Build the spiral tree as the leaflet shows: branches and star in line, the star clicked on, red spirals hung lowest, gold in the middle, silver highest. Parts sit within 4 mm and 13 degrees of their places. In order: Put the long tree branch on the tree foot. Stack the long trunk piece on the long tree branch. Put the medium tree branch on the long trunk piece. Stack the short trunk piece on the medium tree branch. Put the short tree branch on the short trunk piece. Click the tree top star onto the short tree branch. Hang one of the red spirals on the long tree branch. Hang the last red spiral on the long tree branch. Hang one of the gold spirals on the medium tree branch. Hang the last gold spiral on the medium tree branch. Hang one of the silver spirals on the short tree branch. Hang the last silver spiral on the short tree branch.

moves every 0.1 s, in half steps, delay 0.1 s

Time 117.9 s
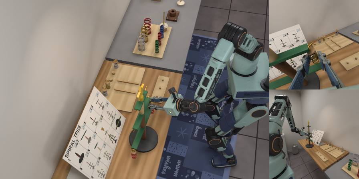C553 R498854495423548543549500587030e588757512

R500500500500500500508
hold
hold
hold
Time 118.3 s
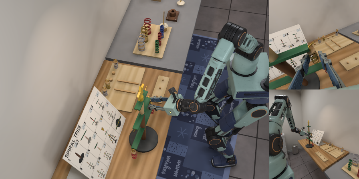C553 R498854495423548543549500587038e588757512

R506496496
R520490488
R533484483
R539482479
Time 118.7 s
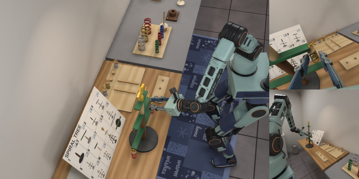C553 R500853493423548543549500587038e590755512

R541484477
R549488474
R552492493
R546500531500498500500
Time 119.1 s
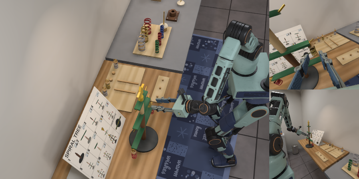C553 R511850488423548543549500587038e595753512

R516508564500494500500
R477518586500494500500
R449528592500494500500
R438532592500494500500
